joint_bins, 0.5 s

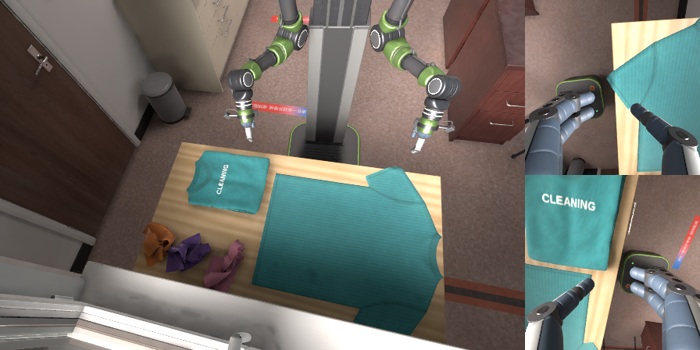R joints 26 -19 125 25 -74 141, 380 -319 1004, 0 0 -100, -98 -21 0, 49, tips 0 -34 145, 12 32 147, -12 32 147. L joints 27 -19 125 25 -74 141, 379 321 1002, 0 0 -100, 98 -21 0, 50, tips 0 34 145, 12 -33 147, -12 -33 147. Torso joints 795. Base. Camera 1055 -43 2022, -42 -17 -89, -15 98 -11

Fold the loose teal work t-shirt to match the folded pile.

128 128 128 128 128 128 101 128 128 128 128 128 128 128 128 128 128 128 128 128 128 128 102 128 128 128 128 128 128 128 128 128 128 184 186 121
